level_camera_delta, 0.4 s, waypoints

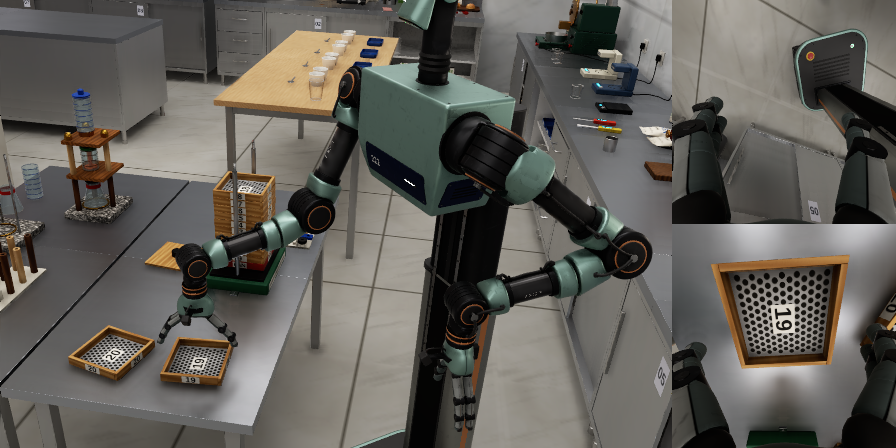R -303 1015 1310, -1 100 0, -100 -1 7, 126, tips 0 -92 134, 12 90 136, -12 91 136. L 281 922 1035, 0 100 0, -21 0 98, 126, tips 0 75 145, 12 -74 147, -12 -74 147. Base. Camera 1085, 2 45 89, 100 -4 0

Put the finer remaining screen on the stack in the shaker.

R499501499500500500500t500500500i500500500m500500500 L499500499500500500500 B499500506
